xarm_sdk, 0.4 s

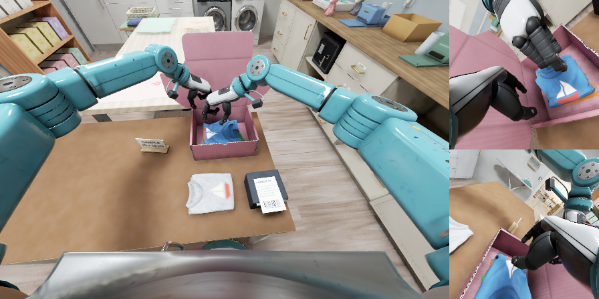R 544 38 978, -7 21 -98, 7 98 20, 24, tips 15 20 124, 15 74 125, 7 43 74. L 639 94 976, 16 11 -98, -41 91 4, 25, tips 15 -19 124, 15 -74 125, 6 -44 75. Base. Head 0 54. Camera 137 0 1364, 58 0 -81, 0 -100 0
right.set_servo_cartesian([544.4, 37.8, 978.1, 168.4, -4.5, 176.7])
right.set_gripper_position(212)
right.move_thumb(15.2, 19.7, 124.0)
right.move_index(15.4, 73.8, 125.1)
right.move_middle(6.5, 43.4, 73.9)
left.set_servo_cartesian([639.3, 94.0, 976.1, 177.9, 10.7, -156.3])
left.set_gripper_position(219)
left.move_thumb(15.2, -19.2, 124.1)
left.move_index(15.4, -74.3, 125.2)
left.move_middle(6.3, -43.6, 74.5)
base.move(0.0, 0.0, 0.0)
head.move(-0.1, 54.4)

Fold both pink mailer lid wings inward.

right.set_servo_cartesian([552.1, 2.0, 993.7, 164.0, -10.2, 168.7])
right.set_gripper_position(214)
right.move_thumb(15.3, 19.4, 124.0)
right.move_index(15.4, 73.9, 125.1)
right.move_middle(6.5, 43.4, 74.0)
left.set_servo_cartesian([633.9, 109.2, 990.4, 183.9, 4.1, -147.4])
left.set_gripper_position(222)
left.move_thumb(15.4, -18.8, 124.1)
left.move_index(15.4, -74.4, 125.2)
left.move_middle(6.3, -43.6, 74.6)
